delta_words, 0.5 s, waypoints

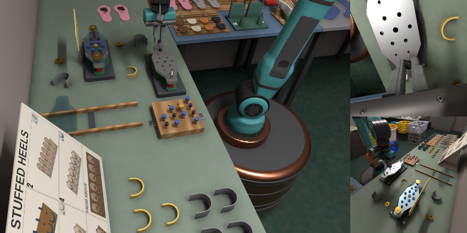R -20 618 993, 0 100 0, -96 0 -26, 11. Camera 1512, 5 72 69, 100 -7 0

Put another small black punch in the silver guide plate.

R down 10 away 2 tipaway 1 close 2
